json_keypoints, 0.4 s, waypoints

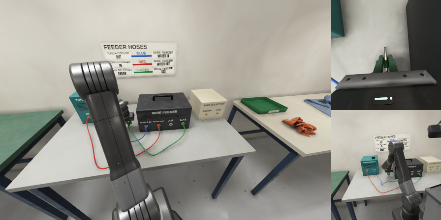R 630 -31 46, 40 -12 -91, -28 -96 0, 15. Base. Camera -86 -34 600, 77 -32 -55, -39 -92 0
{"arm": {"points": [581.5, -16.2, 154.7, 634.7, -14.2, 45.8, 624.8, -47.4, 45.9]}, "base": [0.0, 0.0, 0.000]}

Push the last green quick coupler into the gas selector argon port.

{"arm": {"points": [581.1, -16.4, 123.5, 636.5, -7.1, 14.6, 622.4, -54.8, 14.7]}, "base": [0.1, -0.1, 0.000]}
